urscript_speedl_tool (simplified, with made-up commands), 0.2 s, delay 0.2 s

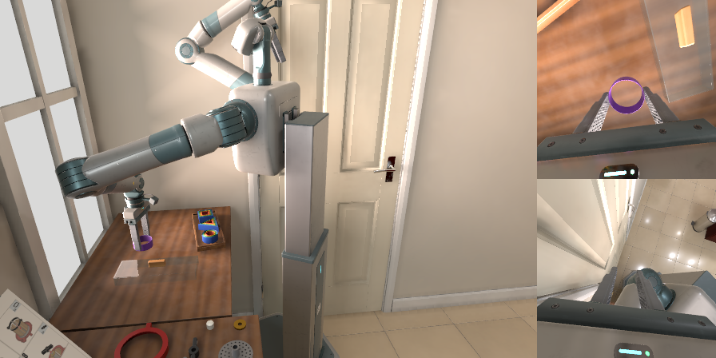R 50 71 1530, 40 91 12, 29 0 -96, 41. L -523 745 1184, 0 100 0, -10 0 -99, 73. Base. Camera 807, -1 38 93, 100 2 0

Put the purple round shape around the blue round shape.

right: speedl(in_tool([0.002, 0.001, 0.001, 0.00, 0.00, 0.00]), a=5)
right: rq_move(172)
left: speedl(in_tool([0.205, -0.080, -0.012, 0.00, 0.00, 0.00]), a=5)
left: rq_move(110)
set_base([0.000, 0.000, 0.00])
